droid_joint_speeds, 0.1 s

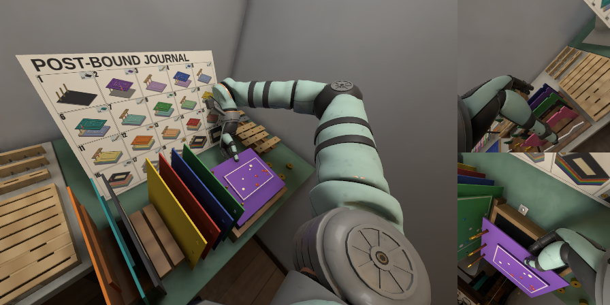R joints 108 88 -106 91 -92 133 164, 391 -349 79, -95 30 -9, 11 6 -99, 0, tips 14 35 104, 20 46 106, 3 45 105. L joints 92 105 -31 134 132 -106 93, 430 270 233, -1 0 -100, -100 0 1, 81, tips 13 10 103, 18 -89 104, 3 -90 105. Torso joints 112. Base. Head -44 32. Camera 222 -63 413, 41 -59 -69, -66 -72 22

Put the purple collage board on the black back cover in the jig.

[0.00, 0.06, 0.07, -0.06, 0.00, -0.14, -0.06, 1.00, -0.005, -0.037, 0.011, -0.001, 0.022, 0.005, -0.001, 0.011, 0.005, 0.00, 0.00, 0.00, 0.00, 0.00, 0.00, 0.00, 0.00, 0.000, 0.000, 0.000, 0.000, 0.000, 0.000, 0.000, 0.000, 0.000, 0.000, 0.000, 0.000, 0.00, 0.00, 0.00]
